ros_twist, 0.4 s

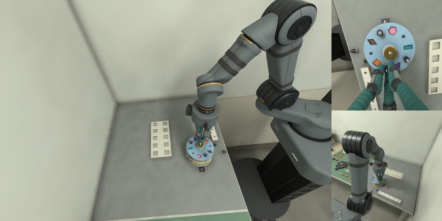R 472 -38 91, 0 -1 -100, 82 57 0, 12. Base. Camera 597 338 711, 3 -67 -74, -100 5 -9

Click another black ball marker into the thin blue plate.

twist: {linear: {x: 0.000, y: 0.000, z: 0.000}, angular: {x: 0.00, y: -0.01, z: 0.00}}
gripper: {position: 0.027}
cmd_vel: {linear: {x: 0.000, y: 0.000}, angular: {z: 0.000}}
